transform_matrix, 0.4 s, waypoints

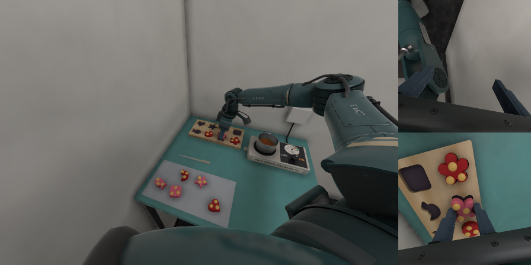R 528 -378 845, 10 9 -99, -68 74 0, 35. L 42 291 546, 58 -4 -81, 51 79 33, 110. Base. Head -27 43. Camera 104 -37 1341, 66 -33 -68, -45 -89 0
right matrix: -0.731 -0.676 0.096 0.528 -0.670 0.737 0.087 -0.378 -0.130 -0.001 -0.992 0.845; gripper: 0.035
left matrix: -0.631 0.512 0.582 0.042 0.610 0.792 -0.036 0.291 -0.479 0.332 -0.812 0.546; gripper: 0.110
base: 0.000 0.000 0.000
head: -0.465 0.743

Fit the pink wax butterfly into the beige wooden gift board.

right matrix: -0.730 -0.676 0.096 0.527 -0.670 0.737 0.087 -0.377 -0.130 -0.001 -0.992 0.837; gripper: 0.031
head: -0.463 0.740
